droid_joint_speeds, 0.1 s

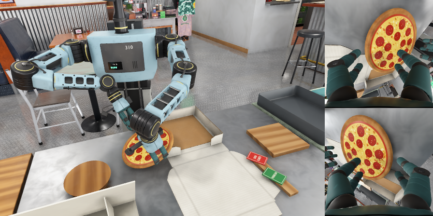R joints 88 30 -112 137 -142 59 99, 322 39 90, 33 47 -82, -82 -28 -49, 77, tips 18 -47 131, 19 47 131, -19 46 131, -19 -47 131. L joints 79 12 -84 44 -85 111 -113, 503 132 101, -50 3 -87, -74 -54 40, 78, tips 19 47 131, 19 -47 131, -19 -47 132, -19 47 131. Torso joints 686. Base. Camera 1108 178 622, -87 0 -50, 2 100 -5

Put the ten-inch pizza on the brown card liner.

[0.00, -0.01, 0.00, 0.00, 0.00, 0.01, 0.00, 0.30, 0.000, 0.000, 0.000, 0.000, 0.000, 0.000, 0.000, 0.000, 0.000, 0.000, 0.000, 0.000, 0.00, 0.01, 0.00, 0.01, 0.00, 0.00, 0.00, 0.30, 0.000, 0.000, 0.000, 0.000, 0.000, 0.000, 0.000, 0.000, 0.000, 0.000, 0.000, 0.000, 0.000, 0.000, 0.000, 0.00]
